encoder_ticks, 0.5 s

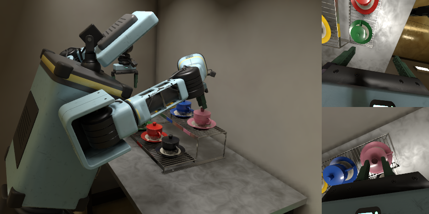R joints 131 -2 -100 58 91 -84 -110, 629 22 256, 34 -7 -94, -19 -98 1, 34. L joints 153 75 -107 119 109 -103 134, 379 374 285, 0 -1 -100, -100 2 0, 110. Torso joints 434. Base. Camera -167 -974 666, 47 82 -32, 87 -49 3
3533,2025,911,2708,3078,1094,800,34,3789,2899,825,3405,3294,877,3570,110,434,0,0,2048

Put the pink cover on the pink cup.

3589,2193,937,2908,3093,1052,829,102,3790,2899,825,3405,3294,876,3570,110,434,0,0,2048
